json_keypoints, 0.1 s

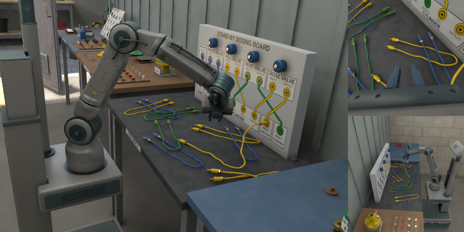R 522 -185 118, 33 55 -77, 86 -52 -1, 25. Base. Camera -189 -1175 604, 44 82 -37, 89 -46 4
{"arm": {"points": [482.5, -250.9, 210.1, 502.7, -173.1, 118.1, 541.2, -196.4, 117.9]}, "base": [0.0, 0.0, 0.000]}

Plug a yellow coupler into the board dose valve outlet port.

{"arm": {"points": [472.1, -243.4, 205.0, 477.7, -163.3, 113.0, 519.8, -179.2, 112.8]}}
